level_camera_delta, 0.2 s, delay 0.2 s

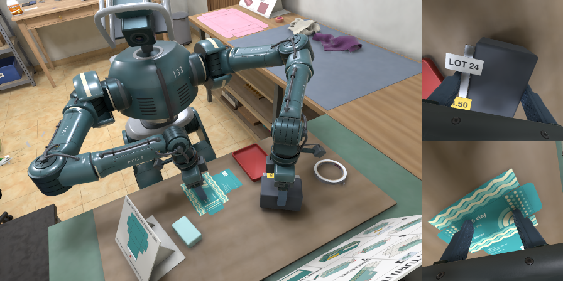R -93 669 541, 20 98 4, -18 0 98, 60. L 137 629 486, 1 100 0, -17 0 -99, 80. Base. Camera 693, -6 66 75, 100 9 0

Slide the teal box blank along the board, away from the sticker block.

R465503544500501500501 L500496500500500500490 B500500500
